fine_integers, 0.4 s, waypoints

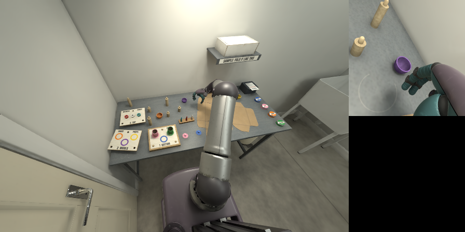R 703 -186 98, 0 0 -100, 79 62 0, 53, tips 15 13 124, 24 80 125, 7 81 125, -10 40 66, -22 39 59. Base. Camera 18 142 785, 62 -11 -78, -17 -98 0
70284,-18574,9759,-13742,-28238,-11,5280,1485,1281,12423,2394,8040,12520,667,8082,12541,-1003,4021,6589,-2153,3947,5941,0,0,0

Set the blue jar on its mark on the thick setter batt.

70333,-18625,9709,-13737,-28239,-10,5301,1491,1289,12425,2392,8057,12521,672,8147,12532,-1005,4022,6568,-2090,3958,5889,1663,-11007,97
